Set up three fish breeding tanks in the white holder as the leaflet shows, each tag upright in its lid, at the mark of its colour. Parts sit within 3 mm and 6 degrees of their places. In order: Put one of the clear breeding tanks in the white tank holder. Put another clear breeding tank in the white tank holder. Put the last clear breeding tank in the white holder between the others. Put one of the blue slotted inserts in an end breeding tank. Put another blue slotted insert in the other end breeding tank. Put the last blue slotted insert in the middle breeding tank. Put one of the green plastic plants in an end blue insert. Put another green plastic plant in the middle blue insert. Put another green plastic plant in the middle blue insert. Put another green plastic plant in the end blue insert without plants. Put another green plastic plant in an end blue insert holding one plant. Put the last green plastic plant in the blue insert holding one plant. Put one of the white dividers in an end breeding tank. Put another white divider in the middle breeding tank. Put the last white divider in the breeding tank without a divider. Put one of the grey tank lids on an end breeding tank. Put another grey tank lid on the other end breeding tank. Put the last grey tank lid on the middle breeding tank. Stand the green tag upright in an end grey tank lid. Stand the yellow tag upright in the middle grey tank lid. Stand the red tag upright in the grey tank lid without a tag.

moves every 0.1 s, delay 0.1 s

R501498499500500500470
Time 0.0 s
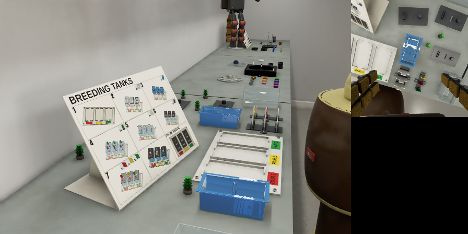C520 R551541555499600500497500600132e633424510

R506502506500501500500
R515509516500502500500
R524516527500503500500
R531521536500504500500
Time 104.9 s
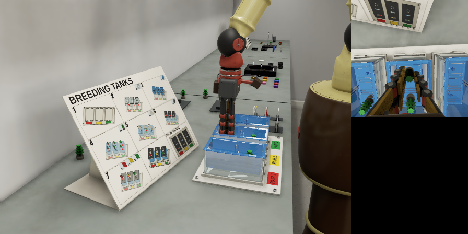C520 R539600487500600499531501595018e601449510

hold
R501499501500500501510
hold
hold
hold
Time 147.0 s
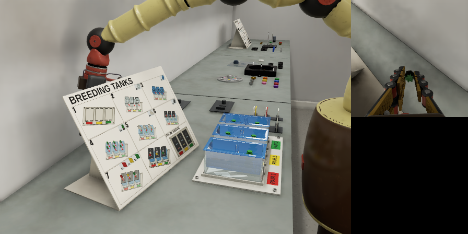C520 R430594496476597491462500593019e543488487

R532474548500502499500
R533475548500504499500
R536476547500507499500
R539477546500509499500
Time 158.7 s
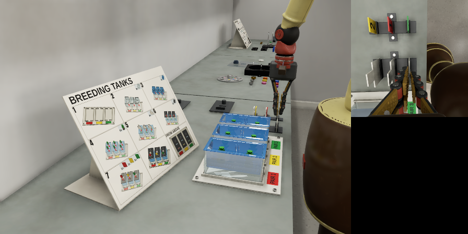C520 R595599541499600500595501470002e624439500

hold
hold
hold
hold
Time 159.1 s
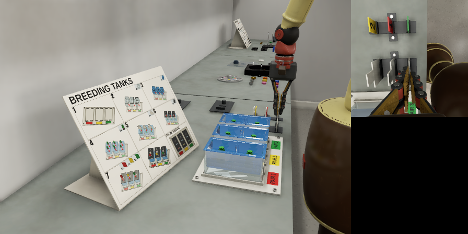C520 R595599541499600500595501470001e624439500

hold
hold
R501485500
R500470499
R495457495
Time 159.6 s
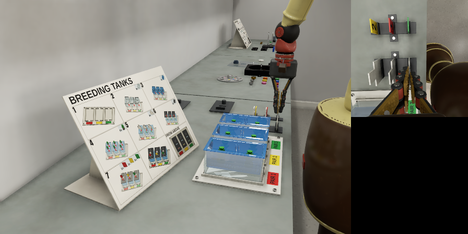C520 R595594541499600500595501470001e627436495

R489452491
R478455483
R467462476
R459471471
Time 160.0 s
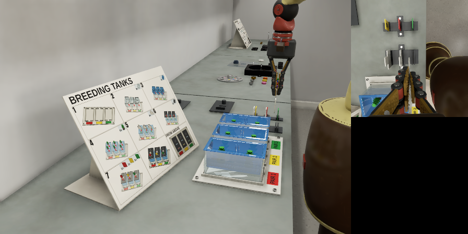C520 R586575534499600501595501470001e634430481

R455479467
R454486466498501501500
R454492466
R460502469
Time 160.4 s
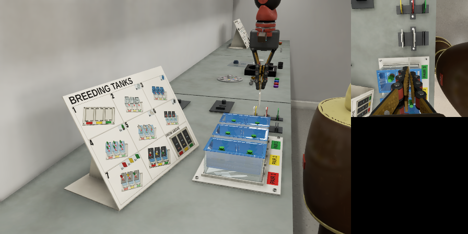C520 R567569520500600501595500469001e631429478

R468510475
R480516484
R491517492
R498513497
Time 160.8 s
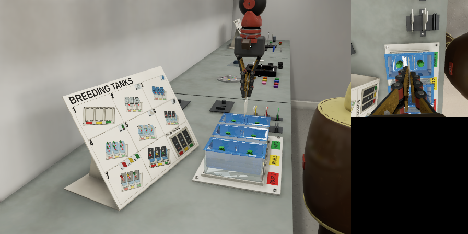C520 R557575512500600500595500469001e624430480

R501507500
R502504500
R501503500
hold
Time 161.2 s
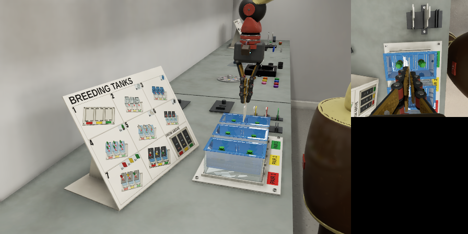C520 R557578511499600499595501469001e621432482

hold
hold
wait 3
R502498501
hold
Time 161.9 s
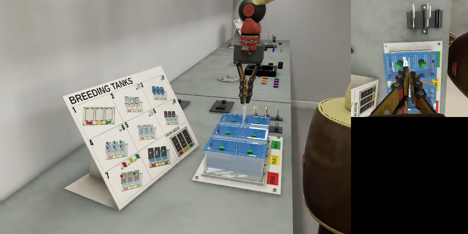C520 R557579511499600499595501469001e621432482

hold
hold
R502499500
R503500500500499499500
R504500501
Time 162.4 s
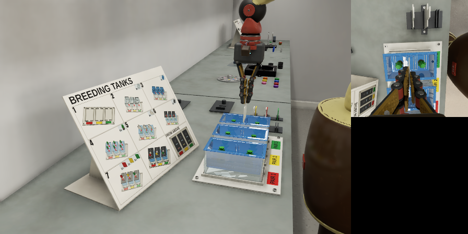C520 R557579512499600499595500469001e621432482

hold
R502499500
R501501500
R501504500
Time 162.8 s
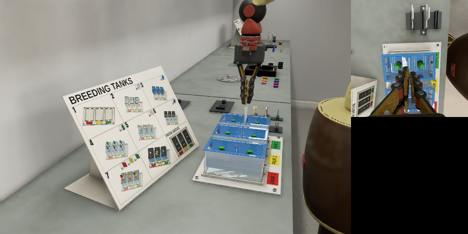C520 R558579512500600499595500470001e620432482

R501505500
R501504500
R502504500
R502504501
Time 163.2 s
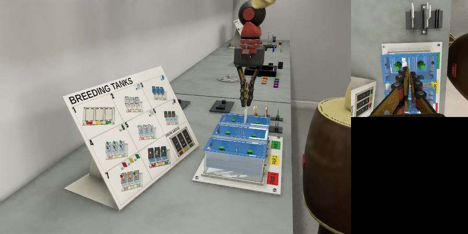C520 R558582512500600499595500470001e619433483

R501504500
R501504500
R501504500
R501504501
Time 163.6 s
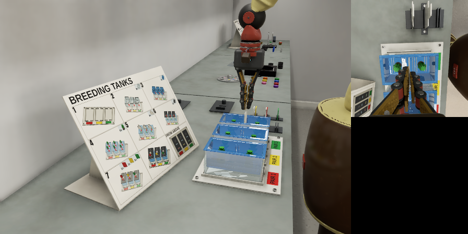C520 R558584512500600499595500470001e617434484

R501504501
R502504500
R502504500
R502504500
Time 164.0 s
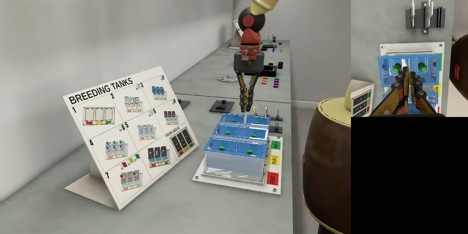C520 R558587512500600499595500470001e615435485

R501504500
R501504500
R501504500
R502504500
